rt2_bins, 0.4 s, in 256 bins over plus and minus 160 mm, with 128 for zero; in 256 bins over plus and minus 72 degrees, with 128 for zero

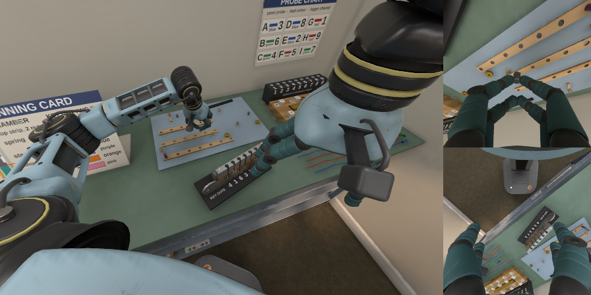R 282 -43 365, 0 0 -100, 0 100 0, 112, tips 19 -66 131, 19 66 131, -19 66 131, -19 -66 131. L 548 270 142, 34 6 -94, -18 98 0, 7, tips 18 11 130, 19 -12 130, -19 -6 128, -19 6 128. Base. Head 20 50. Camera 125 28 573, 60 22 -77, 34 -94 0

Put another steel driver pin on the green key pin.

0 128 128 128 128 128 128 0 128 128 128 128 128 128 128 128 128 128 128 128 109 58 142 128 128 108 255 128 128 128 128 128 128 128 128 128 128 128 128 128 128 128 128 128
